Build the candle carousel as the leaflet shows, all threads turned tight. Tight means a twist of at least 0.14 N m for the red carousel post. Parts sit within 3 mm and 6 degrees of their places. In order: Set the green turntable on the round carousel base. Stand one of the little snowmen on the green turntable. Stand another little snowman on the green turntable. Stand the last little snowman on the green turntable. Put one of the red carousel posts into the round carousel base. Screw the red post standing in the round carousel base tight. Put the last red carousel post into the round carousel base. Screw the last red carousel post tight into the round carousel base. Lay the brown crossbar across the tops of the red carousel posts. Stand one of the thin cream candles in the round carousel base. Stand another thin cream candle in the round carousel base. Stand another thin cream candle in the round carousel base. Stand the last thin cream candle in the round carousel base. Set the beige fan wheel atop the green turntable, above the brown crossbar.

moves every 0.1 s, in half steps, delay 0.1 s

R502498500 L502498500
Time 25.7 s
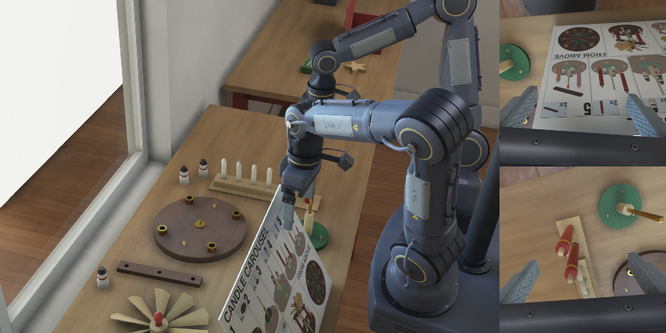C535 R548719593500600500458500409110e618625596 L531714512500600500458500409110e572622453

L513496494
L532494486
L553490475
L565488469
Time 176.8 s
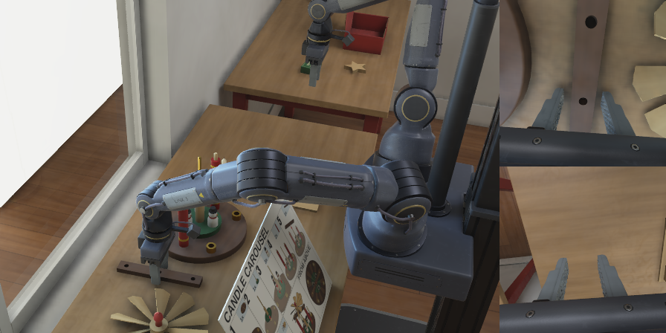C535 R554718673500600500470500404036e617623643 L453778525500600500478500403046e510676492

hold
hold
hold
L502498500500500500465
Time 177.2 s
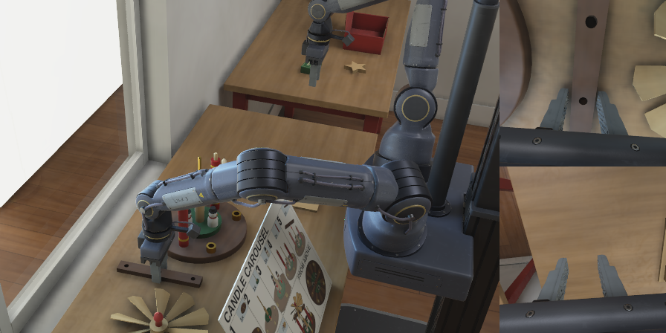C535 R554718673500600500470500404036e617623643 L453778525500600500478500403029e510676492

hold
hold
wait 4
L502470500500498500500
L504440502500494500500
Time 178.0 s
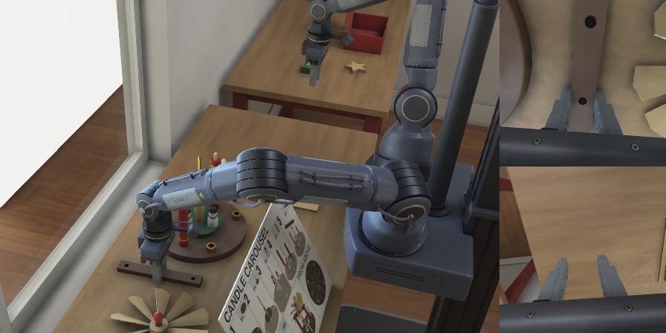C535 R554718673500600500470500404036e617623643 L453777526500600500478500403028e510676492

L510412506500482500500
L518404512500470500500e528442500
L520400514500462500500e530440502
L520398516500460500500e532442507
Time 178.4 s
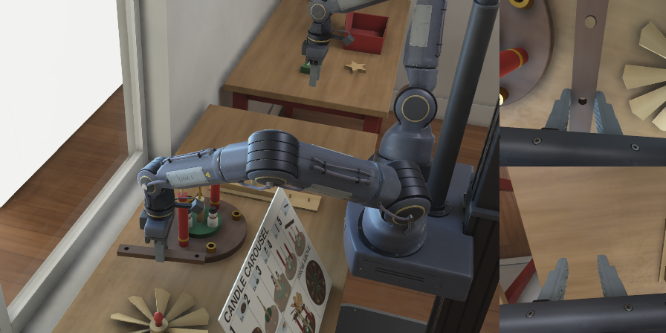C535 R554718673500600500470500404036e617623643 L455760527499600500493500400028e514665492

L520400516500460498500e532444511
L522402516500460498500e532448513
L522406518500460500500e532452513
L522406524500458500500e532456515
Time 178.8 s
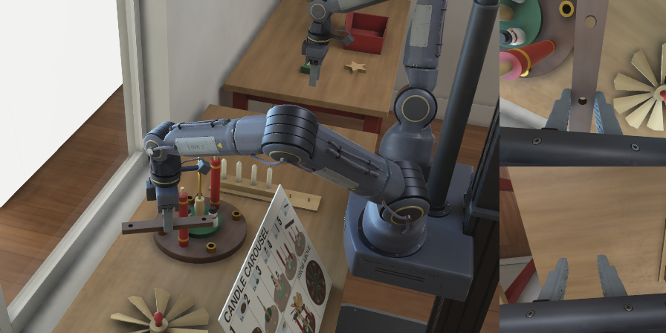C535 R554718673500600500470500404036e617623643 L459739531500600500522500403028e521653494

L521412530500460500500e526462518
L521416538500460500500
L521424546500462500500
L523428554500460498500
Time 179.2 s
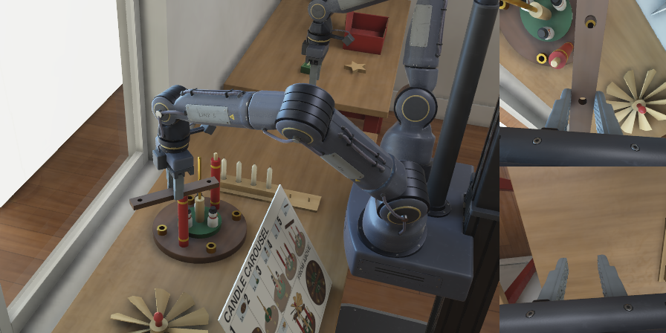C535 R554718673500600500470500404036e617623643 L463721538500600500550500413028e528644497

L523436562500460500500
L523446570500460500500
L525462576500460500500
L529486576500460500500
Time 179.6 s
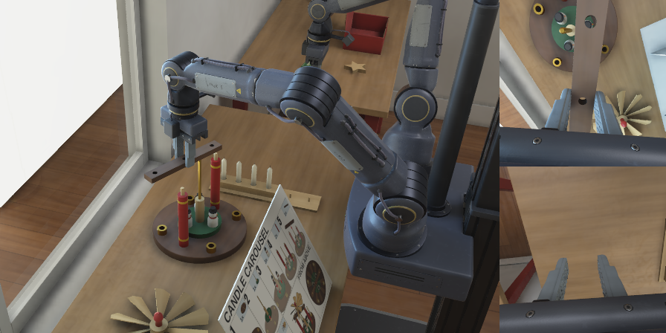C535 R554718673500600500470500404036e617623643 L468709552500600500572500431028e530640505

L533510577500462500500
L531528569500464500500e489506534
L523538546500472500500
L514540524500482500500
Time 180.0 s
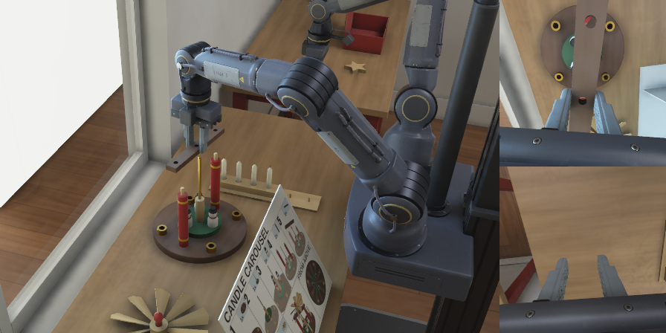C535 R554718673500600500470500404036e617623643 L473712567500600499588499453028e530639513

L506526508
L502510500502498500500
L502498498
hold
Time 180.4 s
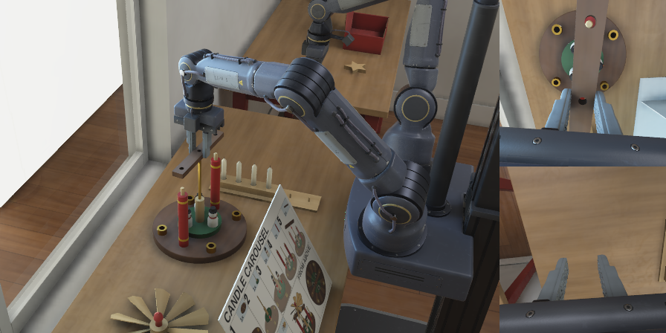C535 R554718673500600500470500404036e617623643 L474717568500600500591500458028e528640515

hold
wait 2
L500500498
L500502496
L500504496
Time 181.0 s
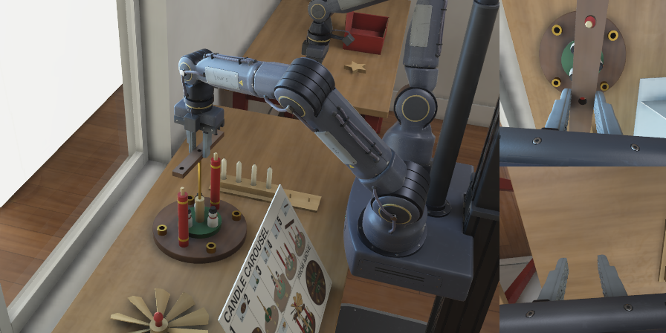C535 R554718673500600500470500404036e617623643 L474717569500600500590500457028e528640515

L502506498
L502508498
L502510498
L502510498
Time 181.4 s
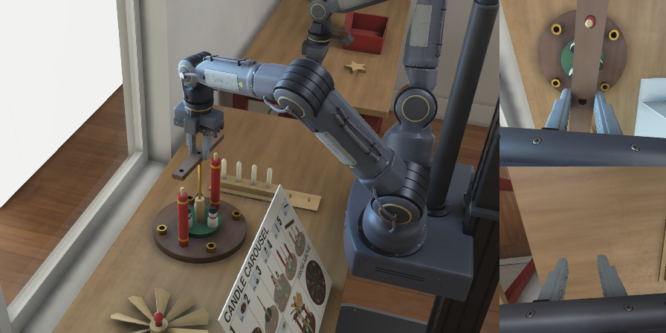C535 R554718673500600500470500404036e617623643 L474718568500600500590500457028e528640514

L502510498
L502510498
L502510498
L502510500
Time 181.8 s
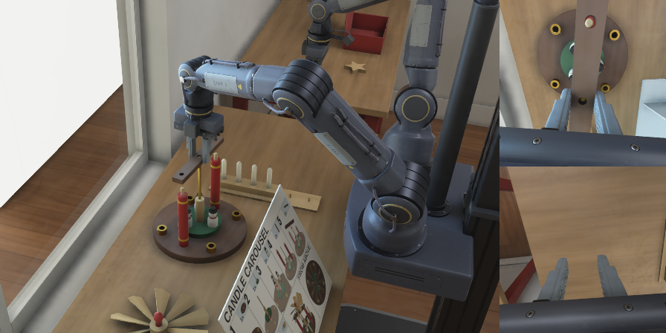C535 R554718673500600500470500404036e617623643 L474721568501600500590500457028e528641515

L502510500
L502510498
L502510498
L502510498
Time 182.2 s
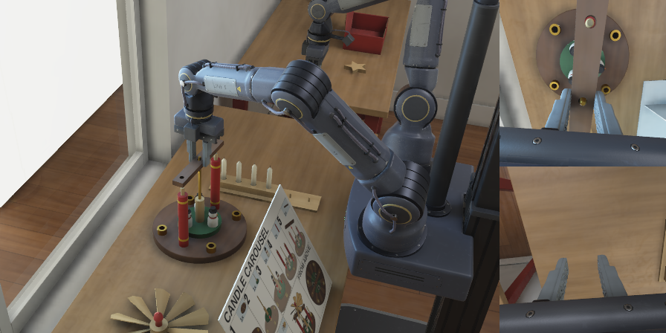C535 R554718673500600500470500404036e617623643 L474723568500600500590500457028e527642515

L500510498
L500508498
L502508498
hold
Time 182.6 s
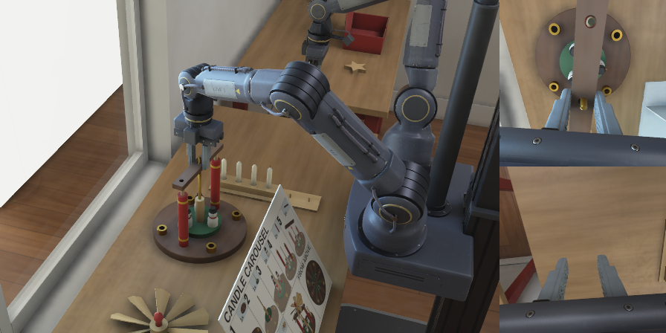C535 R554718673500600500470500404036e617623643 L474725568500600500590500457028e526642515

L502502498
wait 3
L502500500
hold
L502502500
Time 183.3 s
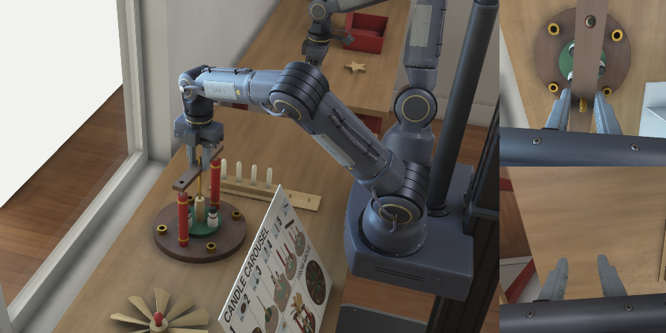C535 R554718673500600500470500404036e617623643 L474726568501600500590500457028e526642515

L502504500
L502506498
L502508498
L502508498
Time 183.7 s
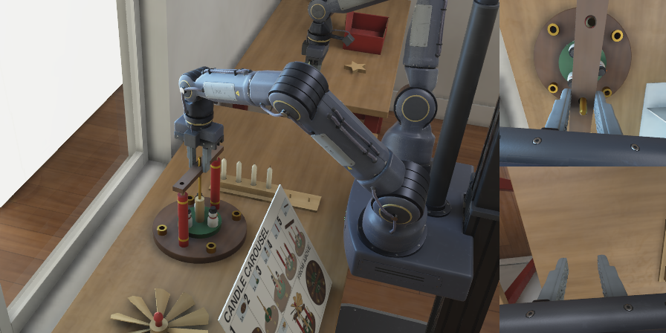C535 R554718673500600500470500404036e617623643 L474727568500600500590500457028e526643515

L502510500
L502510498
L502510498
L502508498
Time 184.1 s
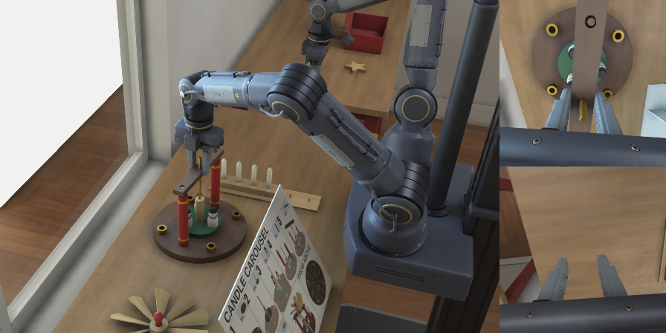C535 R554718673500600500470500404036e617623643 L474730568501600500590500457028e525643515

L502510498
L502508498
L502506498
L500504500
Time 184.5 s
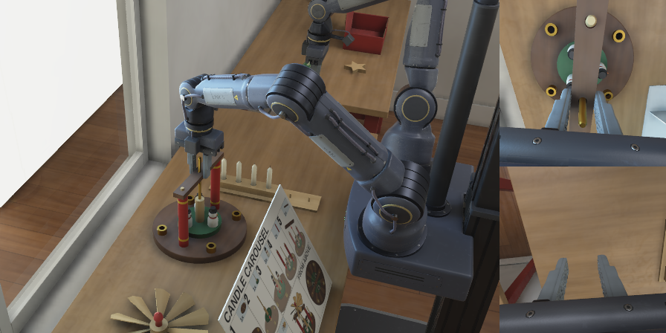C535 R554718673500600500470500404036e617623643 L475732568500600500590500457028e525644516

L500504500
hold
L502502498
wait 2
L502498498500500500500
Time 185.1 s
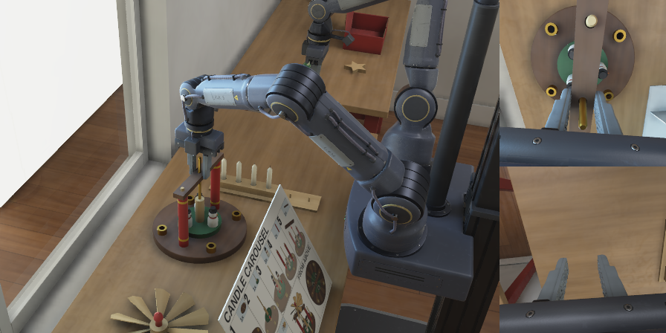C535 R554718673500600500470500404036e617623643 L475732568500600500590500457028e525644516

hold
hold
hold
L502498500500500500519
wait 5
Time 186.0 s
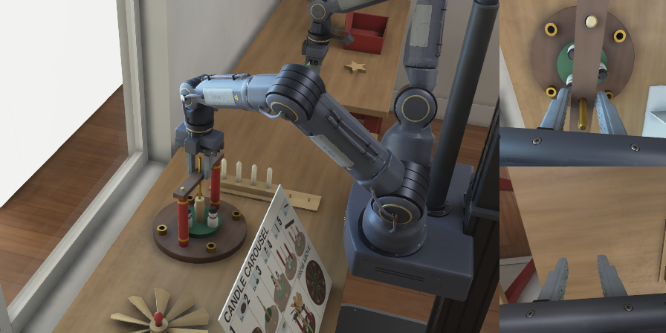C535 R554718673500600500470500404036e617623643 L475732569500600500590500457041e525644516

hold
hold
L504476502500502500500
L510454510500506500500
L527444536502516500500
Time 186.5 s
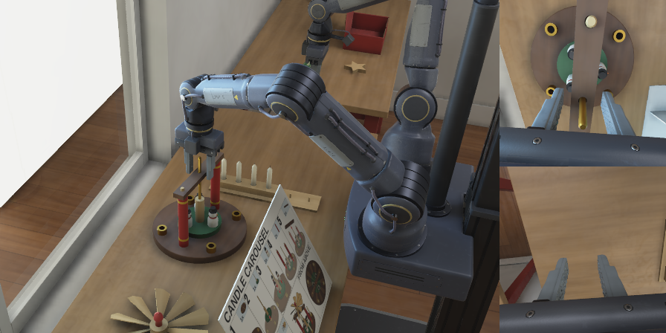C535 R554718673500600500470500404036e617623643 L475731569500600499590499457047e525644516

L547456563500528500500
L555472579500536500500
L551490579500540500500
L547506579500540500500
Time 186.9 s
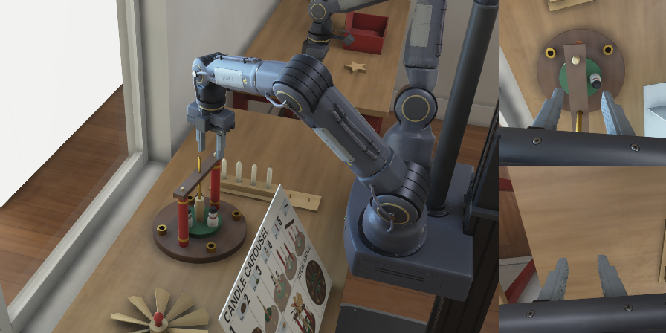C535 R554718673500600500470500404036e617623643 L482722580500600500581500442047e528641520

L541522577500538500500e483522544
L535538575502538500500
L531552575502540500500
L521564572500540500500
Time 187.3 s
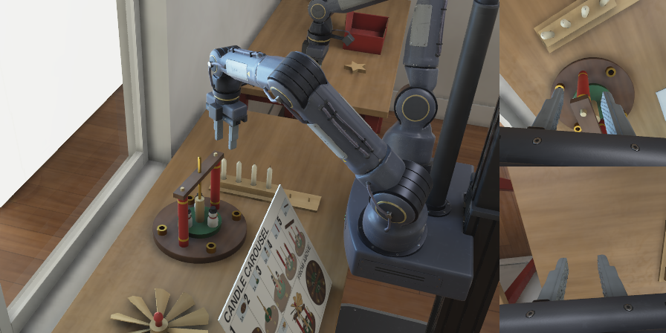C535 R554718673500600500470500404036e617623643 L491726596500600500562500421047e525645530

L509568570500538500500
L495568566502536500500
L483562560502534500500
L479550548502528500500
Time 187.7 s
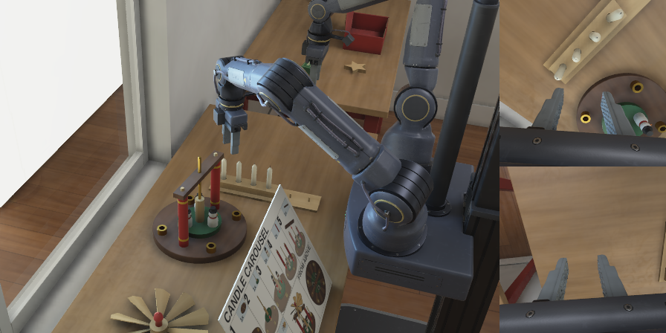C535 R554718673500600500470500404036e617623643 L493740611500600500538499407047e521655543

L481532532502518500500
L488514516502510502500
L496504504
hold
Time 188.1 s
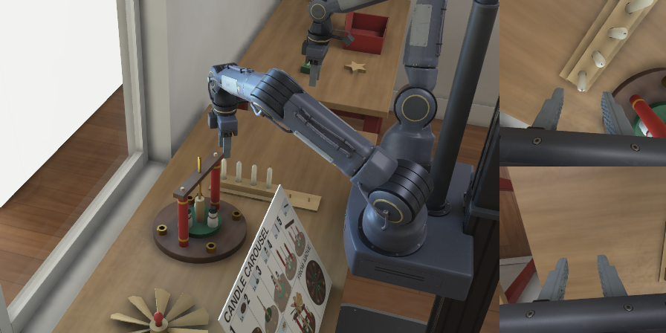C535 R554718673500600500470500404036e617623643 L489748619501600500523500403047e518664551

hold
hold
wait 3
L500498496
hold
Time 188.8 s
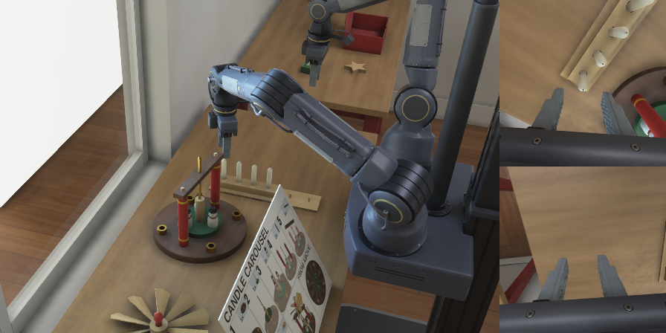C535 R554718673500600500470500404036e617623643 L489748619500600500523500403047e518664551

hold
hold
L502516498500500500488
L502534498
L502548498e488530508
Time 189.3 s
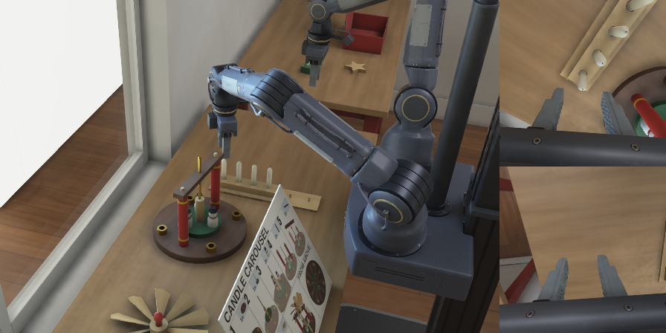C535 R554718673500600500470500404036e617623643 L488749619500600500523500403047e518665551

L502552498e488532508
L502546498e490528508
L502534498500500500500
L502518498
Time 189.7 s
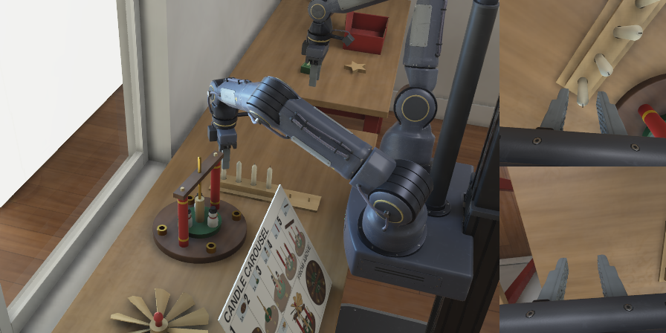C535 R554718673500600500470500404036e617623643 L489759619500600500523500403035e516670552

L502506498
hold
hold
L500498498500500500475
hold
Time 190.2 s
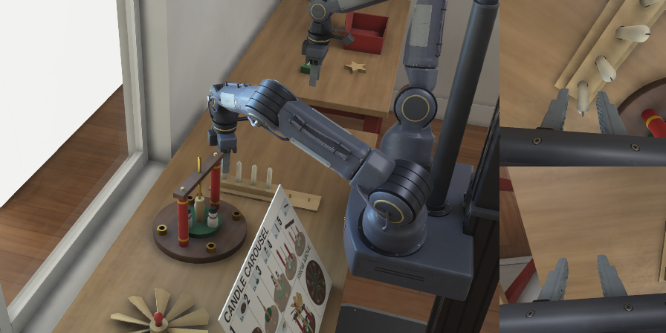C535 R554718673500600500470500404036e617623643 L489762619500600500523500403035e516671553

hold
L502498498
hold
hold
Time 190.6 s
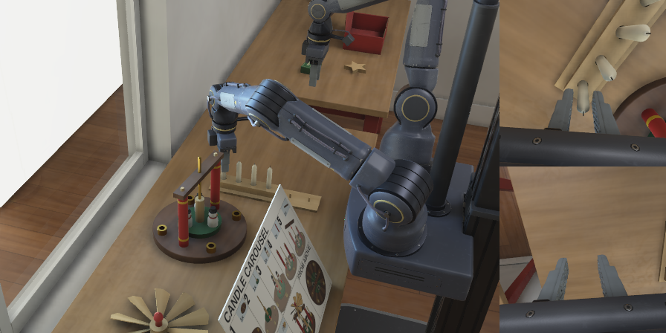C535 R554718673500600500470500404036e617623643 L489762619500600500523500403016e516672553

hold
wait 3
L502476498
L500454496
L490438486500502500500
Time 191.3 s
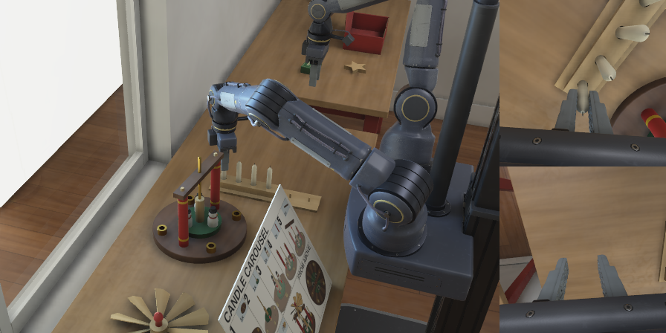C535 R554718673500600500470500404036e617623643 L489761619500600500523500403014e516671553

L478436472500506500500
L459442449500512500500
L445454429500518500500
L433468417500520500500e479496438
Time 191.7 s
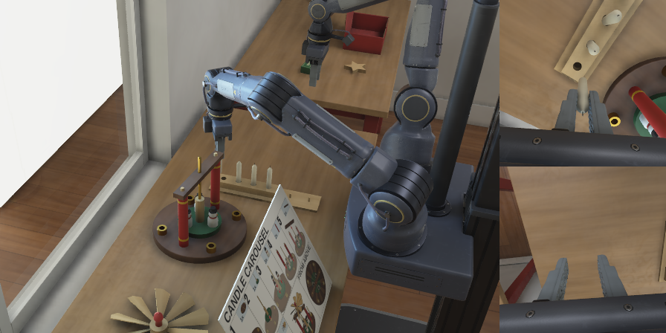C535 R554718673500600500470500404036e617623643 L484748614500600500519500402014e517664547

L435484417500522500500
L439512425500520500500
L449536437500518500500
L469548459500512500500
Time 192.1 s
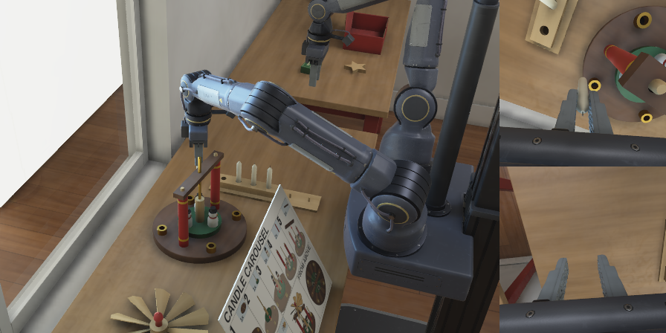C535 R554718673500600500470500404036e617623643 L470745598500600500504500400014e513664535

L484542478500508500500
L498524492
L500508496
hold
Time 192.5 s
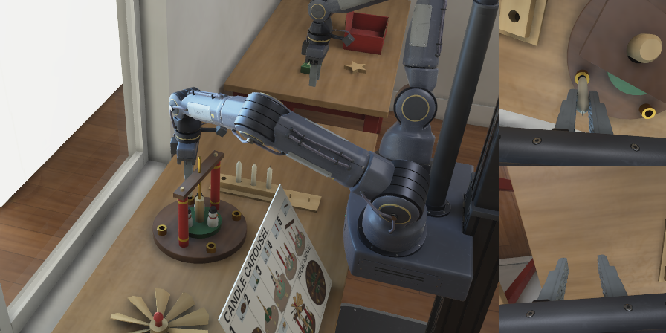C535 R554718673500600500470500404036e617623643 L466754592501600500497500400014e510669533

hold
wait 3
L502500500
L502502502
L502504502
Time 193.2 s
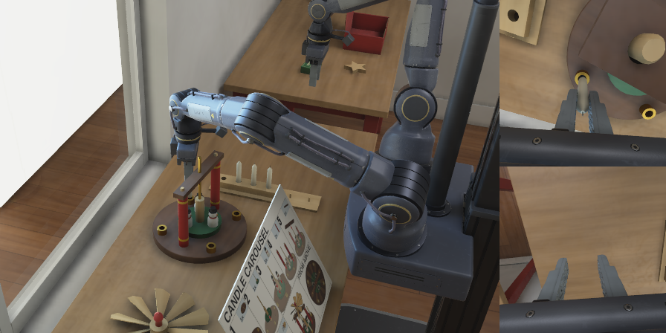C535 R554718673500600500470500404036e617623643 L466754592501600500497500400014e510669533

L502504500
L502506498
L502508498
L502510498
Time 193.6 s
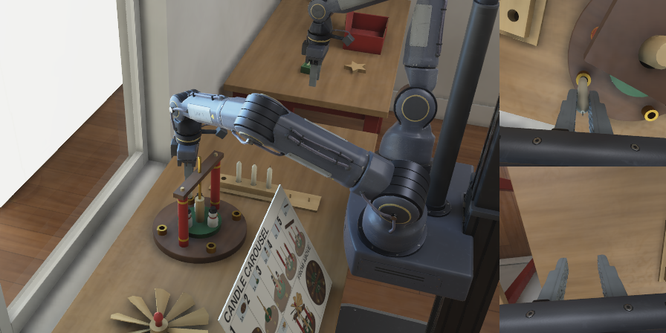C535 R554718673500600500470500404036e617623643 L466755593501600500497500400014e510670533

L502510498
L502510498
L502510498
L502512498
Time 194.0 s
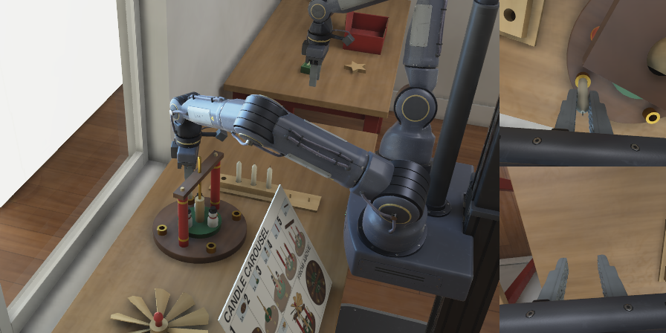C535 R554718673500600500470500404036e617623643 L466757593501600500497500400014e509670534

L502512498
L502510500
L500508500
L500506500
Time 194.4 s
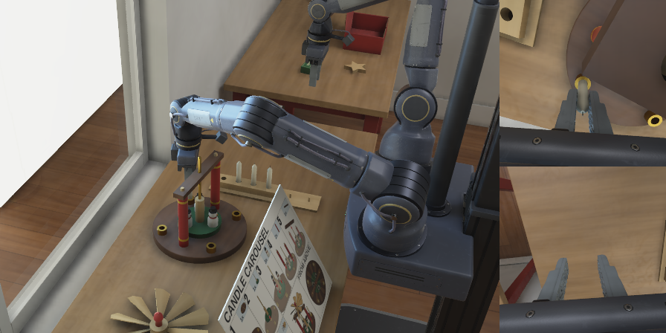C535 R554718673500600500470500404036e617623643 L466759593501600500497500400014e509671534

L502506498
hold
L500498498
hold
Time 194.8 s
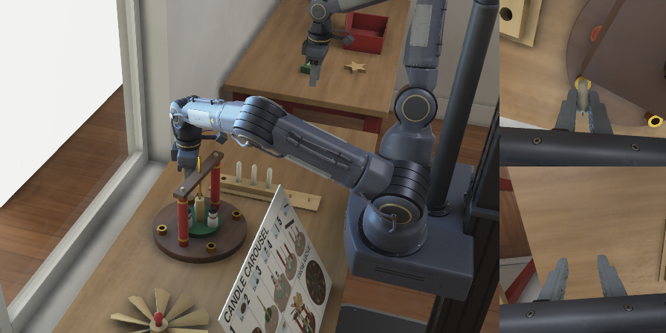C535 R554718673500600500470500404036e617623643 L466759593501600500497500400014e509672534

hold
hold
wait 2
L502498500500500502521
hold
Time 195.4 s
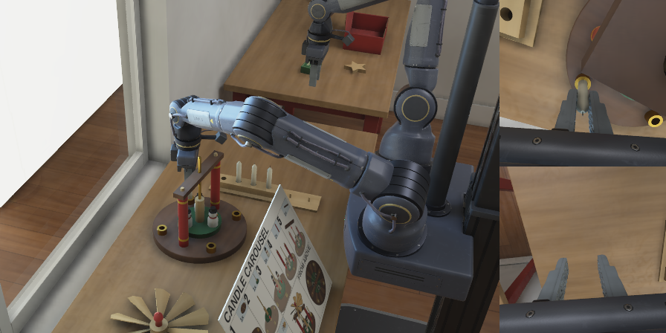C535 R554718673500600500470500404036e617623643 L466759593501600500497500400014e509672534

hold
hold
hold
hold
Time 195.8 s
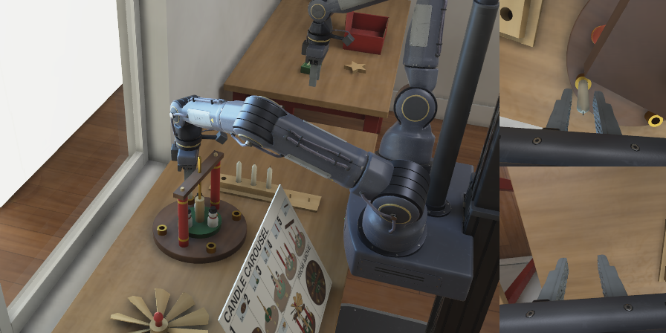C535 R554718673500600500470500404036e617623643 L466759593500600500497500400033e509671534

hold
hold
L502476498
L504450502500502498500
L512436512500504496500
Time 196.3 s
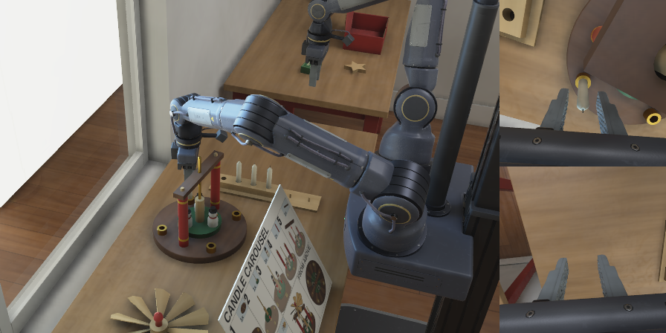C535 R554718673500600500470500404036e617623643 L466756593500600500497500400035e509671534

L524438524500508492500
L545456547500514490500
L567478563500518488500
L585494567498518486500
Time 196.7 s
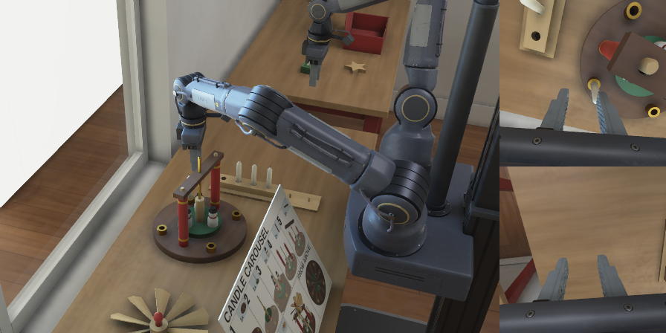C535 R554718673500600500470500404036e617623643 L473745600506600500490500401035e512667537

L589500559498518486500
L595506552498518486500e507510534
L589510541498516488500
L574510527498512492500
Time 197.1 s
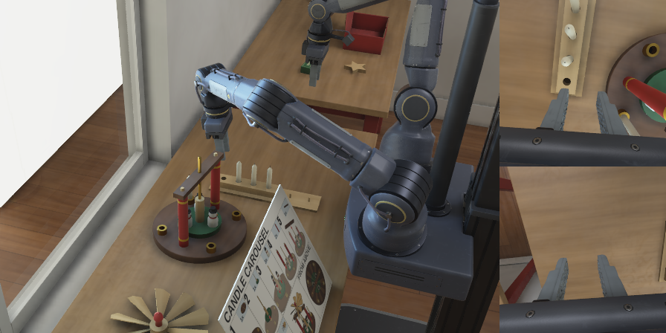C535 R554718673500600500470500404036e617623643 L491746613516599497477500403035e514667545

L552508515498510494500
L528502506
hold
L502498498
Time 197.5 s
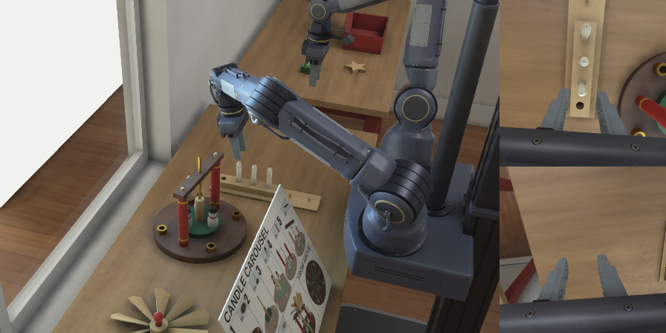C535 R554718673500600500470500404036e617623643 L500748616519598494471500404035e516668549

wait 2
L502518498
L502536498
L502550498
L500552498
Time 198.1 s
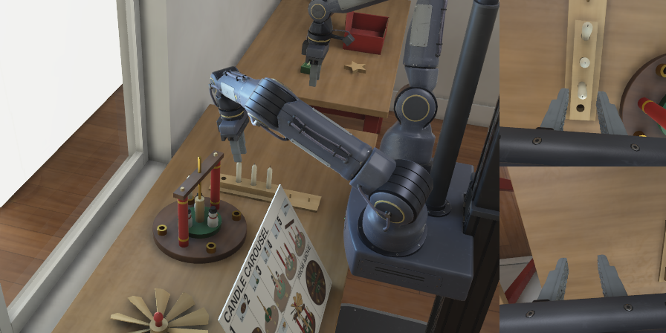C535 R554718673500600500470500404036e617623643 L500751616519598494471500404035e515669549

L500548498
L502538496
L502518496
hold
